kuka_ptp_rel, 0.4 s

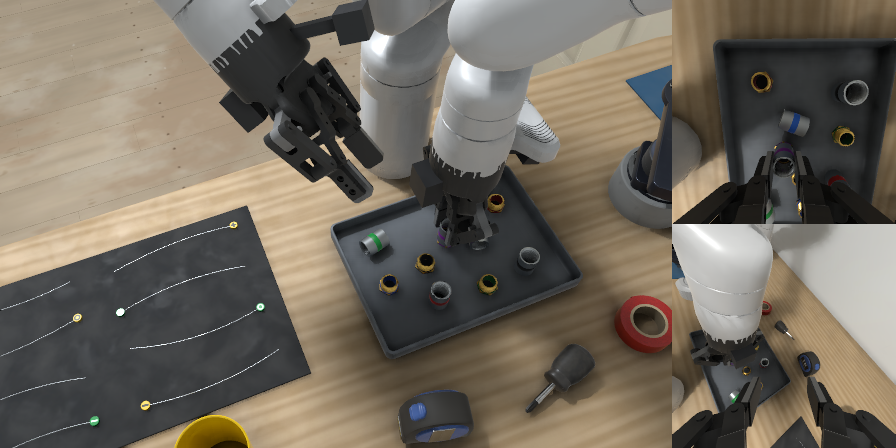R joints 67 -38 96 137 -9 55 140, 254 -306 221, 11 74 -67, 93 17 34, 50. L joints 68 51 -19 80 18 52 133, 170 -219 49, 0 0 -100, 71 71 0, 22. Camera 568 -180 664, -48 -22 -85, -40 92 -2

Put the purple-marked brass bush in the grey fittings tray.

L: PTP_REL {A1 0.02, A2 0.55, A3 0.07, A4 0.09, A5 0.22, A6 -0.61, A7 -0.15}
L: GRIP(0.0)
